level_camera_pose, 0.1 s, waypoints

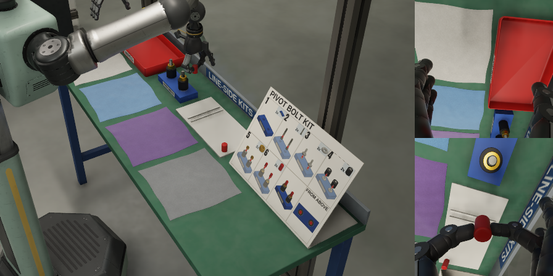R -44 1065 1669, 0 100 0, 61 0 79, 15, tips 0 -19 129, 23 78 145, 0 14 130, -23 79 145. L -397 1003 2024, 0 100 -1, 85 1 52, 126, tips 0 76 145, 23 -74 147, 0 -74 147, -23 -74 147. Base. Camera 1224, 0 64 77, 100 0 0
R489766667500600500561500579015t500500500i500500500m500500500r500500500 L401751756500600499585501552126t500500500i500500500m500500500r500500500 B500500500

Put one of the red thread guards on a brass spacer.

R482766678499600501561500579001t500505498m500491495r500501500
